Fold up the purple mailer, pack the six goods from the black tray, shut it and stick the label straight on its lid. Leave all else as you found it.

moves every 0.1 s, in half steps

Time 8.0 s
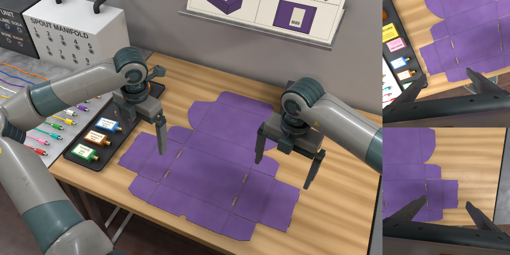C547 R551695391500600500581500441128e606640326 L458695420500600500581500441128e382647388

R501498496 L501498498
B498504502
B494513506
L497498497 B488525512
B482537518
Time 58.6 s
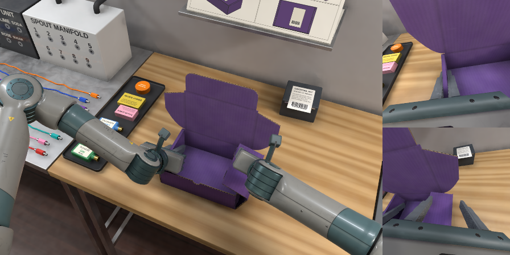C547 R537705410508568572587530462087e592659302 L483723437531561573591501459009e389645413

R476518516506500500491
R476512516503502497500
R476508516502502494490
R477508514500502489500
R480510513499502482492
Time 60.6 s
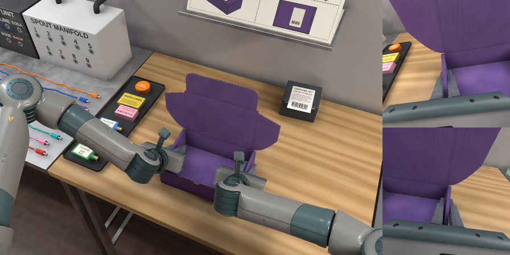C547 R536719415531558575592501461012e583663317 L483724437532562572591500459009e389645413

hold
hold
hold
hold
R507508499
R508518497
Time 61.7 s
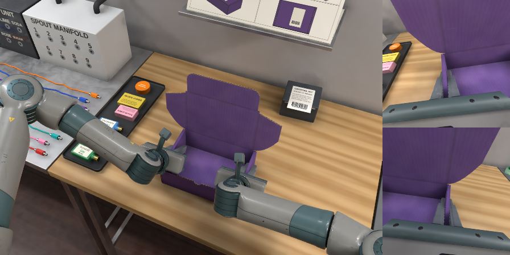C547 R537722415533558574591500460010e583665318 L483724437532562572591500459009e390645413

hold
hold
hold
hold
R505496493504500495521 L498480499506500500521
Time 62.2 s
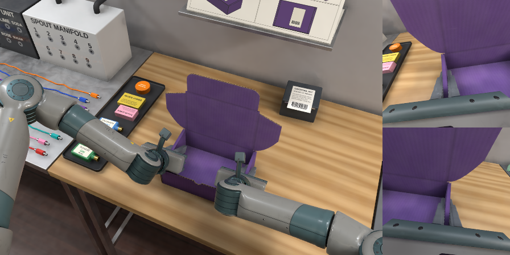C547 R537723415532561573592500460009e583665318 L483724437532562572591500459009e390645413

R499456487501500498500 L499442491499500502500e493452486
R494422478488500504500 L497410481488500508500
R488386471481500510500 L493390469474500511500
R484384464465500516500 L484394464464500516500
R492396462460498519500 L479408468455498516507
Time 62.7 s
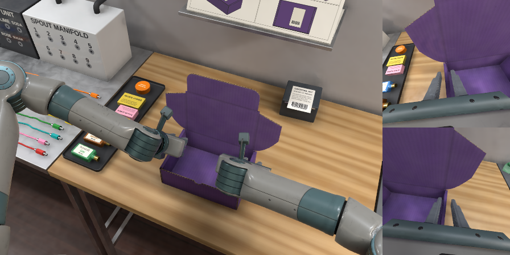C547 R536708410529572563591499459030e583653316 L482707433526573563592502460037e386632409

R522416457461494517500 L467432474448492518500
R557436445468490515504 L454452475439486518508e476466484
R591454433474488511500 L437474475432478520500e479488494
R611468428481486510500 L424488474427474520507e482506501
R619478429483484506500 L408502476428464518500
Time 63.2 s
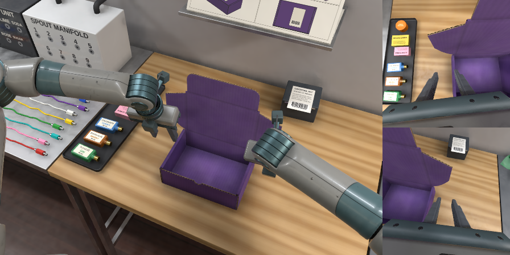C547 R550697399518586548594499466034e588644302 L471700429510596527596498472052e380625405

R621482430485484505504e544514395 L395510483435454517500
R621484430485484505500e537514403 L380516493451440510500
R615484434485486505500e531514413 L370522502467428506500
R582486451 L365524508484420502500
R544490470 L363528514493416501503
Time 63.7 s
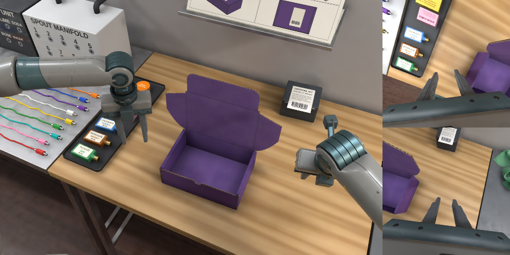C547 R572694387510590541597500476038e597647282 L447703428500600500599500517053e367629405

L364530516497414501500
L363532518499414502500e393522472
R500500500 L366530517499416502500e394522468
R500500500500500500500 L366530517499416502500e398526465
L368530518500416500500e397530461
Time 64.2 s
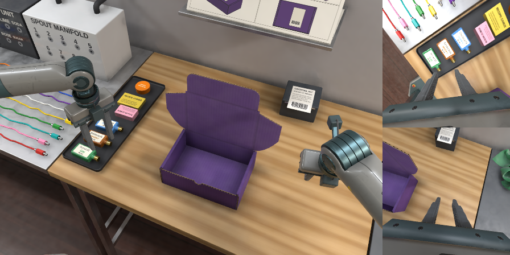C547 R573694386510591541597500476038e597647280 L420710432500600499572500569055e344634399

L373530516500420500500
L408520510499442502500
R499498497 L448510505499466502500
hold
hold
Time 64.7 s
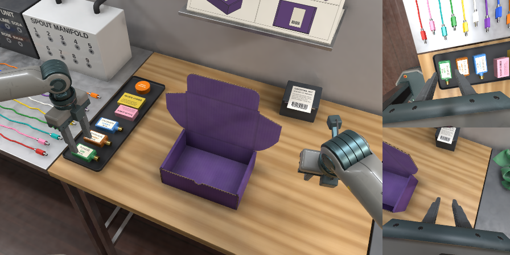C547 R573694386510591541597500476038e597647281 L406713434500600499546501589055e331639394

hold
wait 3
R499498497 L497496497
R499496497
hold
hold
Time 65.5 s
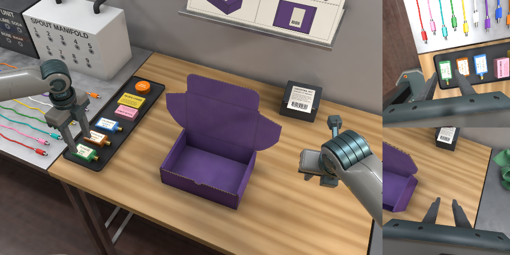C547 R573693386510591541597500476038e597647280 L405713434500600499546501589055e331639393

R499498497
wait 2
L497516497502500501500
L495534496e497524507
L495556496e495544513
L497562497e497544514
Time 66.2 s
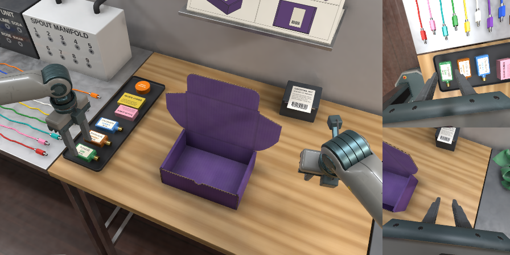C547 R573693386510591541597500476038e597647280 L405717434499600500546500589055e330642394

L499548497
L499526497
hold
hold
hold
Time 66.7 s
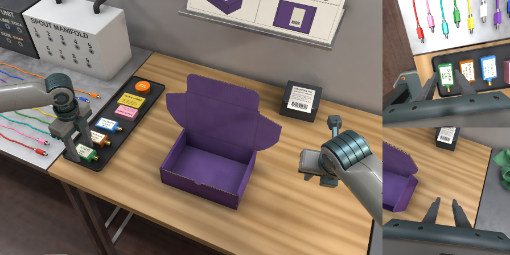C547 R573693386510591541597500476038e597647280 L405723433500600500546500589055e329645395

L501500498500502500493
hold
L500498500502500501493
hold
L500498500500500500493
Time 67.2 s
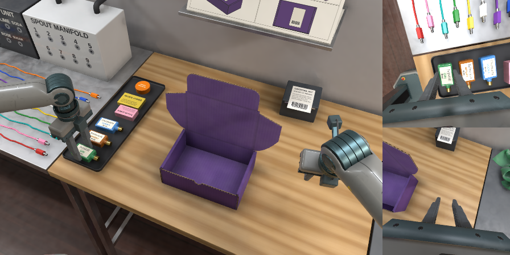C547 R573693386510591541597500476038e597647280 L405724434499600500547500588044e329645395

hold
L501498498
L499498497500500500504
hold
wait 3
L501454498
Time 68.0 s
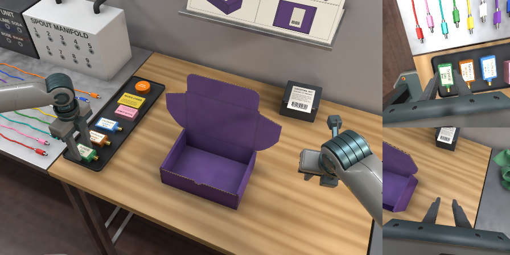C547 R573693386510591541597500476038e597647280 L405724434499600500547500588043e330646395

L503414497500502500500
L526384493503516499500
L552388489502532501500e546444508
L588418484500556500500e576446524
L618450481499574502500e601454538
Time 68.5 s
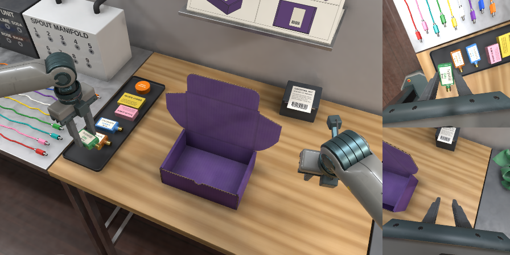C547 R573693386510591541597500476038e597647280 L413705432500600500563500578043e334638396

L638472478500586500500e616466544
L645484478500590500500e622474545
L645486476500592500500e626480540
L645484476501592498500e630488537
L649486474501592498500e636492533
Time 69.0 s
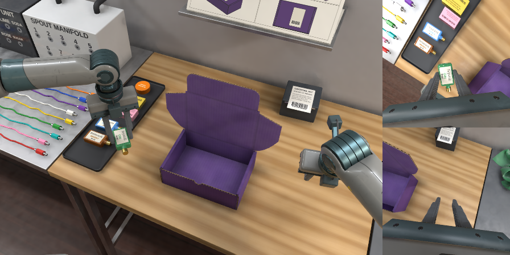C547 R573694386510591541597500476038e597647280 L442701429499600501597501525043e358632404

R499498497 L653486473501590498500e640496526
L658488466500578500500e649500521
L662490462500564500500e657500511
L665494454501546498500e658500503
L666496451501532498500e663500492
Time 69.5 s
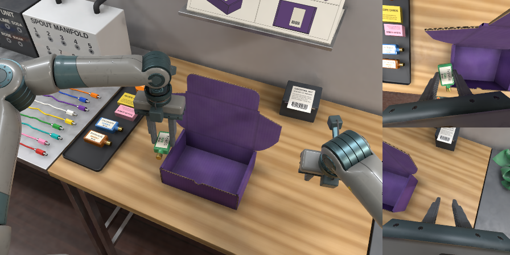C547 R573694386510591541597500476038e597647280 L472700423499600500598501480043e388630408

L665498448501524498500e662504483
L664498447501520498500e664508473
L664500447501518498500e663514464
L659502448501518498500e661518455
L642522453501516498500
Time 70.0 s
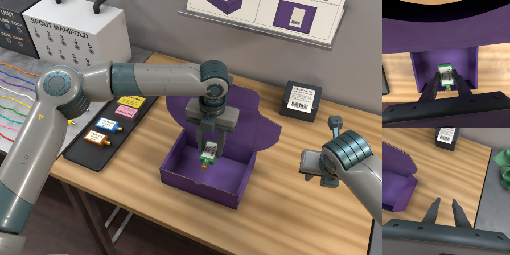C547 R573694386510591541597500476038e597647280 L508700412499600500593501464043e421631403

L612550463501512498500
L569584478
L532608491
L507610499e514562514
L500596500501500498500e506552513
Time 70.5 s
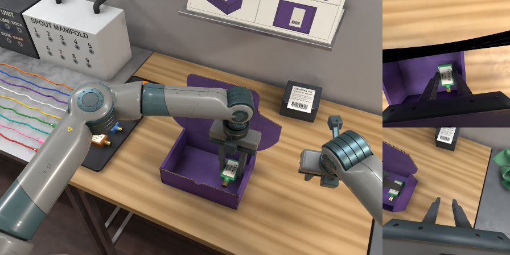C547 R573694386510591541597500476038e597647280 L521718408499600500592501460043e436642400

L498562499e506534507
L496532499501502498510e505518504
L496510499500500500507e502510501
hold
L497498501500500500500
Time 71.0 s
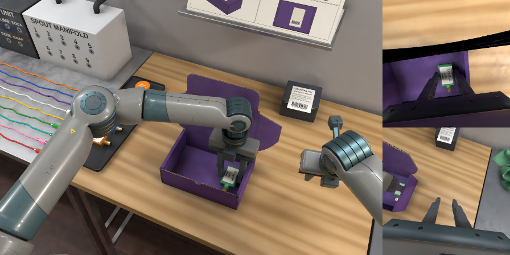C547 R573693386510591541597500476038e597647280 L521724408500600500592500460050e436645401

L498498499
L498498499
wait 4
L496498500
hold
hold
hold
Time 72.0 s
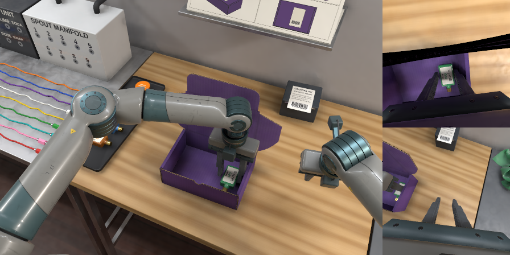C547 R573694386510591541597500476038e597647280 L520724409500600500591500459050e436646401

hold
L496446499
L494396500
L478360506503498499500e480430485
L454364514503494499500e458426492
L411404529505490498500e415438513
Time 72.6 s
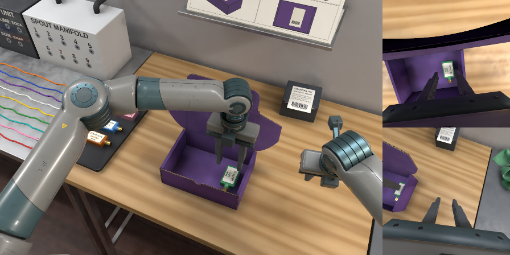C547 R573694386510591541597500476038e597647280 L518707410500600502592500460050e433636400

L373446544508486497500e377456532
L345480554510482497500e350472541
L334492558510480496500e338482538
L331496557510480497500e337490529
L332498558510480497503e339494519
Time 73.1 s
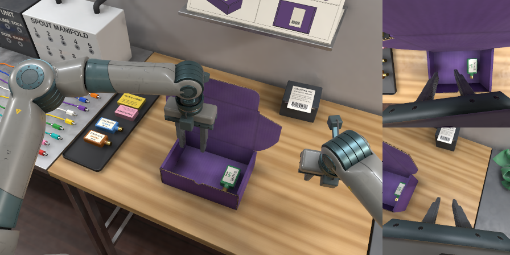C547 R573694386510591541597500476038e597647280 L493700419502600508595500470050e403629406

L332502558507472499500e347500510
L334506560507462499500e352506503
L339516558504444500500e370512497
L348524555504430500500e388514494
L361530552502418501500e408516493
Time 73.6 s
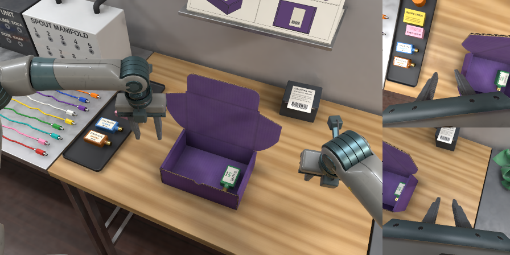C547 R573694386510591541597500476038e597647280 L457702431501599514600499501053e373629406

L370532549502414501500e421518492
L376532547499412502500e430518491
L376532545499412502500e435520491
L377532543499412502500e437520490
L377532543500412500500
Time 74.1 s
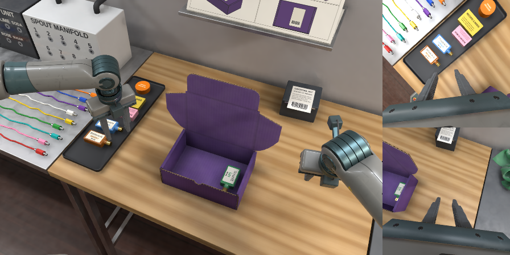C547 R573694386510591541597500476038e597647280 L432709441492599511582500558053e357633404

L379532544500412500500
L386530543500418500500
L417522529500440500500
L454512514
hold
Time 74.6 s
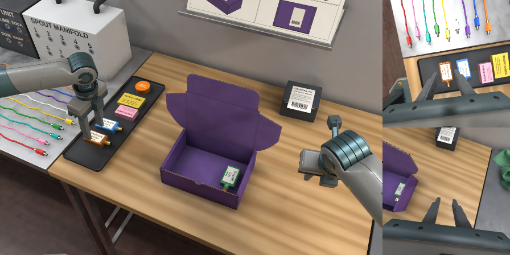C547 R573693386510591541597500476038e597647280 L412715448489599506544500590053e346638402

L496500499
hold
hold
hold
hold
L503498497
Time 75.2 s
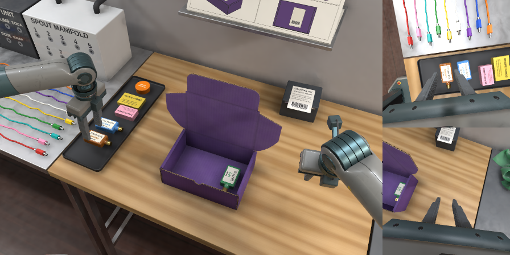C547 R573694386510591541597500476038e597647280 L411715449488599506543500590053e346638402

hold
hold
hold
hold
L499514497499498502503
L498532499e513510510
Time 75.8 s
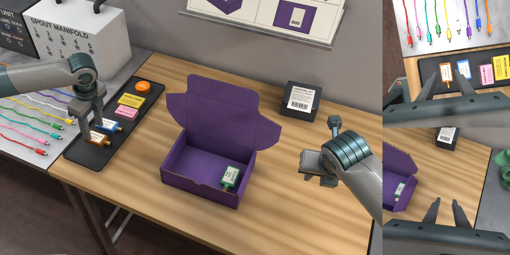C547 R573694386510591541597500476038e597647280 L412715448488599506543500590055e346638402

L498552499501498503500e514516512
L498558499e511518511
L499546497
hold
L499508497
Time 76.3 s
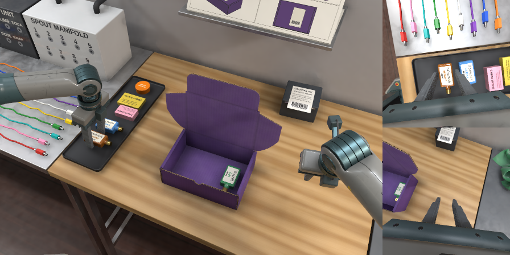C547 R573694386510591541597500476038e597647280 L412725448487599506542500591056e348641404

hold
hold
L498498499500500500493
hold
L500498500
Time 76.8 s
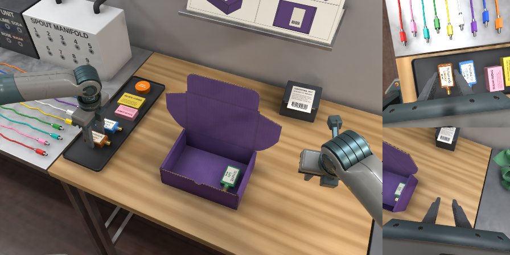C547 R573693386510591541597500476038e597647280 L412725449487599506542500591049e347641403

L501498498500500500493
hold
L501498498500500500493
hold
hold
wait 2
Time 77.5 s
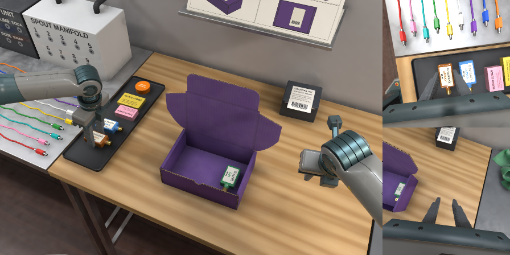C547 R573694386510591541597500476038e597647280 L412725449487599506542500591043e348641404

L499454497
L501414496500502500500
L521384491500514500500
L545388479500532500500e531450493
L577416469500556500500e549456502
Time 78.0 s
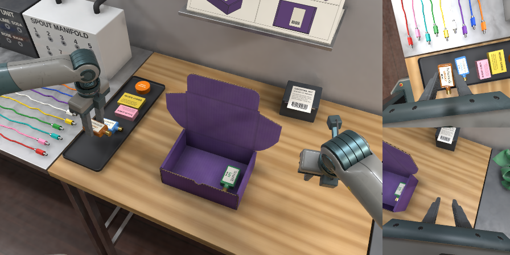C547 R573693386510591541597500476038e597647280 L416709447488599507551500586043e348635402

L603446459499574502500e561468509
L618470453499586502500e571478516
L624480449498592499500e575486517
L627482447498594499500e576488515
L627482447498594499500e578494516
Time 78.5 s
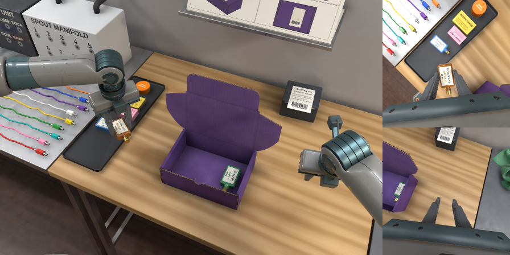C547 R573694386510591541597500476038e597647280 L437703439492599512588501548043e361630404

L629482446499592497500e585494515
L634484446499590497500e591496515
L643488443499584497500e605496512
L653490441501574498500
L661494442501556498500
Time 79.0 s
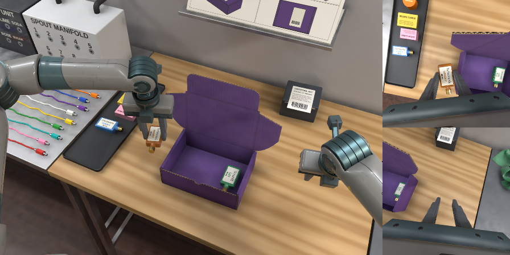C547 R573694386510591541597500476038e597647280 L468700428502599514599501484043e380628407

L664498441500542500500
L664502441500532500500e655506489
L661508442501528498500e654510482
L641526449501522498500e635520481
L613552459501518496500e610538488
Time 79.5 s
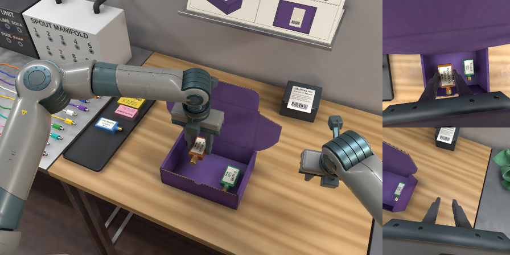C547 R573694386510591541597500476038e597647280 L498702418504599513593501464043e410629405

L571586474e573554501
L532608489e540562512
L508612497e521562517
L498598499e511554515
L496564499
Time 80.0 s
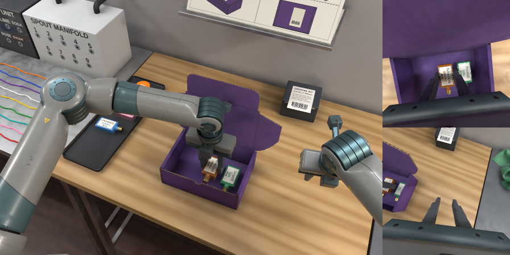C547 R573694386510591541597500476038e597647280 L507721415505599513592500460043e419639406

L496532499500500500510
L496508499500500500507
hold
hold
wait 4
L496498500
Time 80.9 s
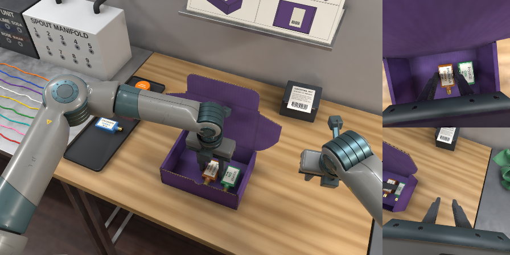C547 R573694386510591541597500476038e597647280 L507725415505599513592500460050e420641407

hold
hold
L496498499
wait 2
L498446499
L496396500500500500504
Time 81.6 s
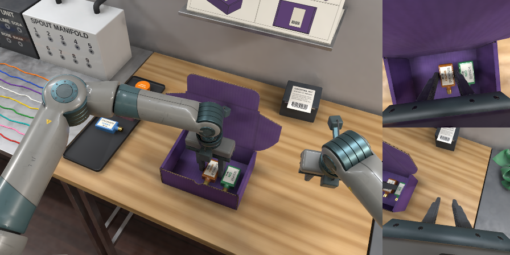C547 R573694386510591541597500476038e597647280 L507725415505599513592500460050e419641407

L483356504501500498500e477430482
L460356510503500499515
L417396525508500497500
L377442539510500496515
L344478549513500494500e341486520
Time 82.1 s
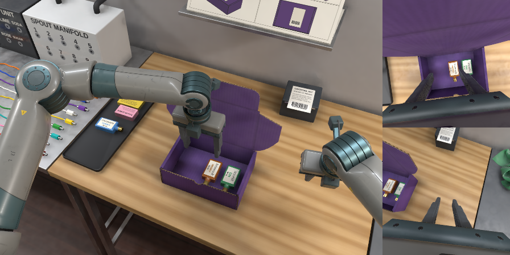C547 R573694386510591541597500476038e597647280 L497701418507598516592500460084e407629405

L333492556513500494512e328498515
L333496562513500494500e329506507
L340498571510500496500e338520502
L353500592508500497500e356532498
L366502612e383536496
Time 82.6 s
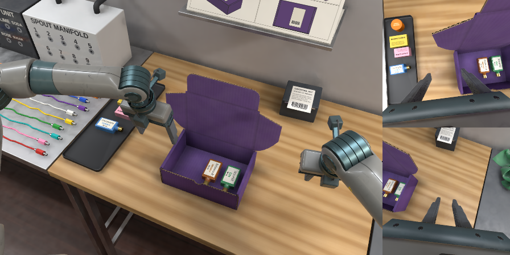C547 R573693386510591541597500476038e597647280 L465700432511596524592499460096e372630407

L383506630e412542499
L396512641502500501503e439542501
L412520650e467544508
L428528657502500501500e495542513
L448540660
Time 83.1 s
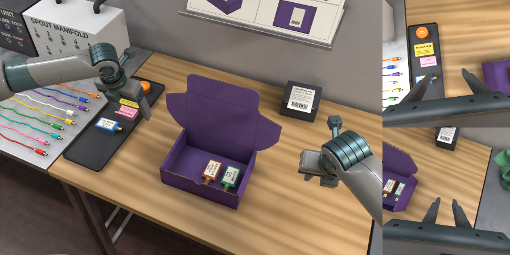C547 R573693386510591541597500476038e597647280 L444703460512596525591499459099e359638407

L462548664
L475554664
L480554656
L487538613
L494522562
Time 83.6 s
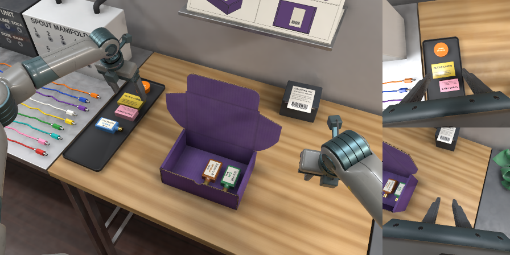C547 R573694386510591541597500476038e597647280 L438712489512596524591499459099e371649413

hold
hold
hold
hold
L500498500
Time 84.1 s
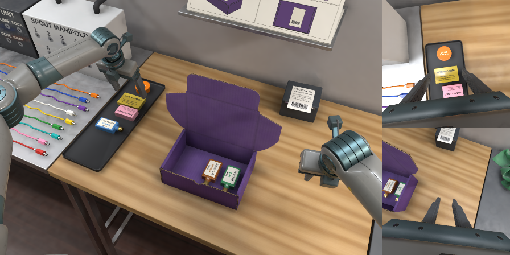C547 R573693386510591541597500476038e597647280 L438714494511596525591500460099e373650413

L498500499
L499514497500498500500
L499532497500496500500e509512504
L499552497
L499560497500496500500
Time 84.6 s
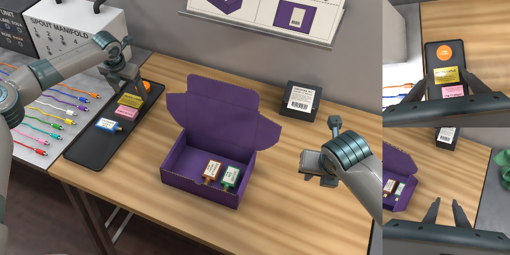C547 R573694386510591541597500476038e597647280 L438718494511596525592500461099e373651413

L497548497
hold
L499506497
hold
hold
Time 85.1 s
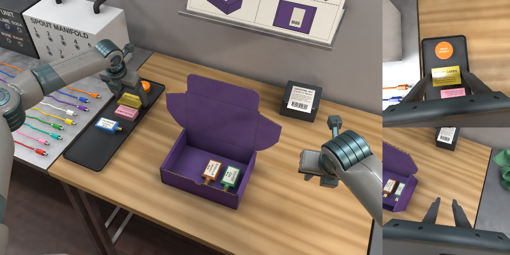C547 R573693386510591541597500476038e597647280 L437725494511596525592500462099e372654414

L499498497500500500493
hold
hold
L498498499500500500493
hold
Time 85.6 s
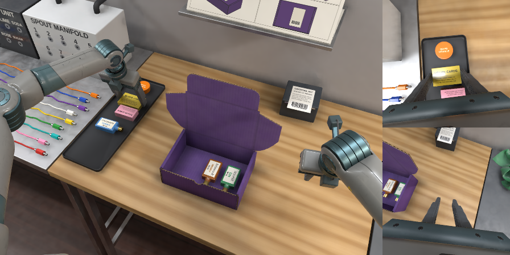C547 R573694386510591541597500476038e597647280 L437725494510596525592500462088e373654414

L499498497500500500493
hold
L499498497
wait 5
L501498496
hold
hold
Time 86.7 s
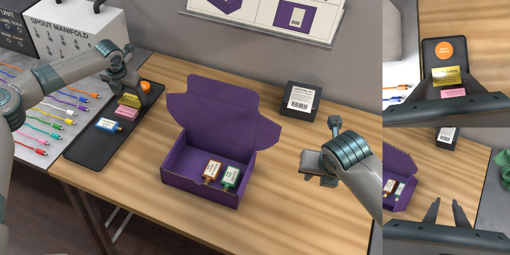C547 R573694386510591541597500476038e597647280 L437725494510596525593500462088e373654414

hold
hold
L499456497
L499416493500498500500
L501384477500488500500e503440486
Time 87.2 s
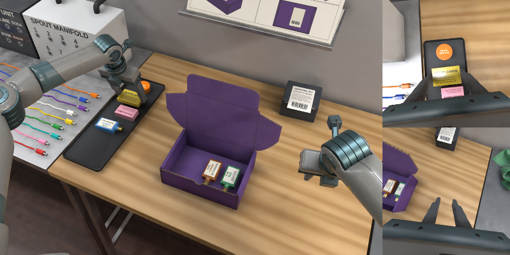C547 R573694386510591541597500476038e597647280 L438720494511596525593500462088e373652413

L501386449500474500500
L503414413500452500500
L502444382500434500500
L505468360500420500500e477444478
L505478349500414500500e491444479
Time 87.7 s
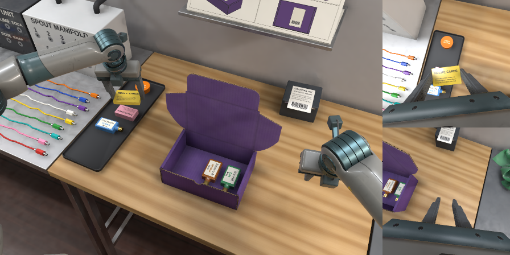C547 R573694386510591541597500476038e597647280 L439703475500596529600500500088e367639409

L517482341498412499500e514444482
L529484337497412501500e536448486
L548488338497416501500e565450489
L566490341497420501500e585452491
L583492348498426499500e607458491
